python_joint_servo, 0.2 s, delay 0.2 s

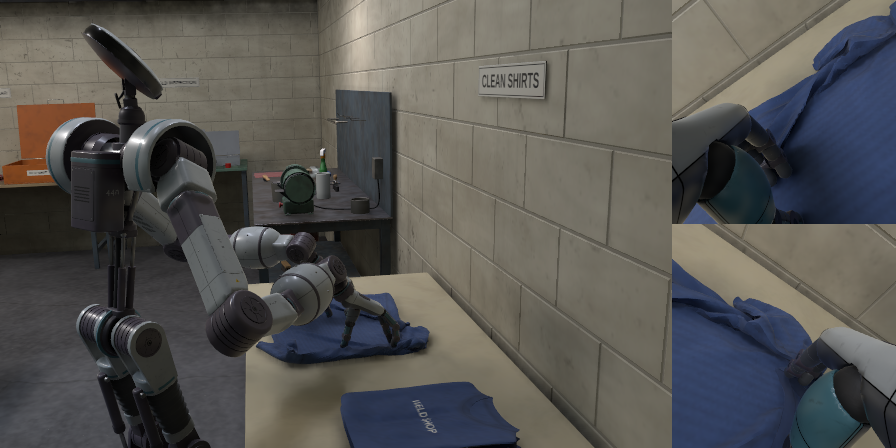R joints -21 44 10 122 10 -74 65, 404 -520 28, 0 0 -100, 71 -71 0, 119, tips 21 -13 152, 30 128 154, 5 131 155. L joints 52 6 -76 87 25 -62 34, 564 -287 24, 0 0 -100, -71 70 0, 40, tips 21 -28 153, 30 -88 155, 6 -89 155. Torso joints 567. Base. Camera -1045 -1544 774, 77 60 -22, 61 -79 -3
right.servo_j([-0.370, 0.764, 0.172, 2.137, 0.171, -1.297, 1.130])
right.gripper.move(0.119)
right.move_thumb(0.021, -0.013, 0.152)
right.move_index(0.030, 0.128, 0.154)
right.move_middle(0.005, 0.131, 0.155)
left.servo_j([0.908, 0.104, -1.327, 1.520, 0.437, -1.078, 0.586])
left.gripper.move(0.040)
left.move_thumb(0.021, -0.028, 0.153)
left.move_index(0.030, -0.088, 0.155)
left.move_middle(0.006, -0.089, 0.155)
torso.move(0.567)
base.move(0.000, 0.000, 0.000)

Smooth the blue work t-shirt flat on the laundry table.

right.servo_j([-0.371, 0.758, 0.165, 2.128, 0.155, -1.280, 1.131])
right.move_index(0.030, 0.130, 0.154)
right.move_middle(0.006, 0.130, 0.155)
left.servo_j([0.905, 0.103, -1.329, 1.511, 0.433, -1.069, 0.584])
